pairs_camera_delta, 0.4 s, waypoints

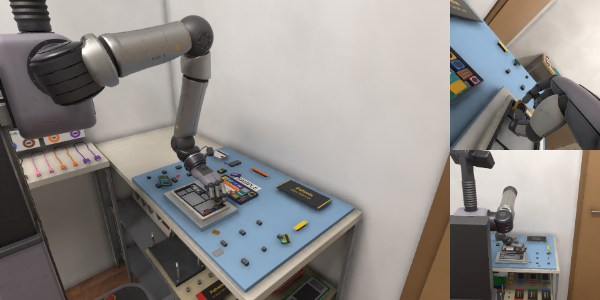R -17 147 760, 22 95 21, 60 4 -80, 9, tips 15 23 91, 15 51 92, 6 38 52, -8 36 47. Base. Camera 486, -2 -92 -40

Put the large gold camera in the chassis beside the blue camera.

position x=+1 y=+7 z=+4 rotation rx=+0.4 ry=-2.2 rz=-1.2 grip=-9 thumb thumb_x=+0 thumb_y=+7 thumb_z=-3 index index_x=+1 index_y=-8 index_z=-4 middle middle_x=+0 middle_y=+0 middle_z=+0 ring ring_x=+0 ring_y=+0 ring_z=+0 | base forward=+0 left=+0 turn_left=+0.0
